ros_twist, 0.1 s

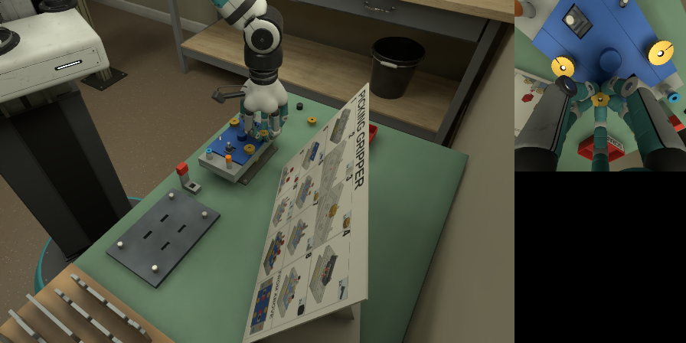R 438 451 82, 0 -1 -100, -24 97 -1, 19, tips 0 -17 146, 16 -6 146, 10 14 146, -10 15 146, -17 -6 146. Base. Camera 961 76 636, -56 38 -73, 58 82 -2

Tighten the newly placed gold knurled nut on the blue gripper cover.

twist: {linear: {x: -0.001, y: -0.003, z: -0.001}, angular: {x: -0.01, y: -0.04, z: -1.98}}
gripper: {position: 0.004}
thumb: {thumb_x: 0.000, thumb_y: 0.000, thumb_z: 0.000}
index: {index_x: 0.000, index_y: 0.000, index_z: 0.000}
middle: {middle_x: 0.000, middle_y: 0.000, middle_z: 0.000}
ring: {ring_x: 0.000, ring_y: 0.000, ring_z: 0.000}
little: {little_x: 0.000, little_y: 0.000, little_z: 0.000}
cmd_vel: {linear: {x: 0.000, y: 0.000}, angular: {z: 0.00}}
